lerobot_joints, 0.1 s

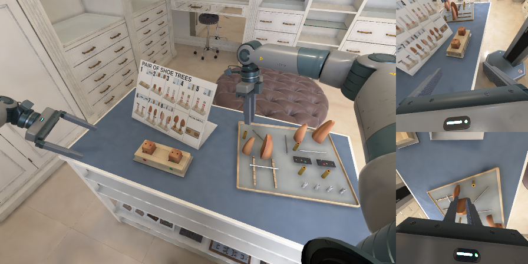R joints 86 50 -93 81 -85 99 -1, 604 -416 156, -28 -5 -96, 52 -85 -11, 24. L joints 76 29 -90 36 139 -90 73, 721 220 134, -24 -75 -62, -95 30 0, 128. Torso joints 813. Base. Head -19 46. Camera 133 -27 679, 65 -23 -72, -33 -95 0
{"right_j1.pos": 86.4, "right_j2.pos": 50.2, "right_j3.pos": -93.5, "right_j4.pos": 81.3, "right_j5.pos": -85.4, "right_j6.pos": 98.7, "right_j7.pos": -0.9, "right_grip.pos": 19, "left_j1.pos": 76.4, "left_j2.pos": 29.4, "left_j3.pos": -89.9, "left_j4.pos": 36.2, "left_j5.pos": 138.8, "left_j6.pos": -89.8, "left_j7.pos": 72.8, "left_grip.pos": 100, "t1.pos": 812.6, "forward.pos": 0.0, "left.pos": 0.0, "turn_left.pos": 0.0, "pan.pos": -19.1, "tilt.pos": 45.9}

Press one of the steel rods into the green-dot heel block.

{"right_j1.pos": 86.4, "right_j2.pos": 49.1, "right_j3.pos": -94.4, "right_j4.pos": 69.0, "right_j5.pos": -86.6, "right_j6.pos": 100.7, "right_j7.pos": 2.3, "right_grip.pos": 19, "left_j1.pos": 76.4, "left_j2.pos": 29.4, "left_j3.pos": -89.9, "left_j4.pos": 36.2, "left_j5.pos": 138.8, "left_j6.pos": -89.8, "left_j7.pos": 72.8, "left_grip.pos": 100, "t1.pos": 812.6, "forward.pos": 0.0, "left.pos": 0.0, "turn_left.pos": 0.0, "pan.pos": -19.1, "tilt.pos": 45.9}
